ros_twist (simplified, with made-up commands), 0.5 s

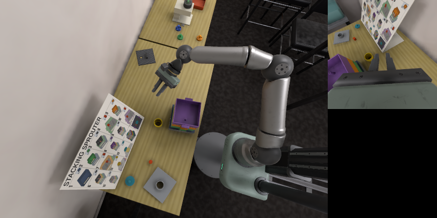R 615 -130 210, 38 66 -65, 87 -50 -1, 20. Base. Camera 520 154 906, 5 -29 -96, -96 -29 4

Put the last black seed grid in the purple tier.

twist: {linear: {x: 0.045, y: -0.072, z: -0.020}, angular: {x: 0.03, y: -0.05, z: -0.71}}
gripper: {position: 0.020}
cmd_vel: {linear: {x: 0.000, y: 0.000}, angular: {z: 0.000}}
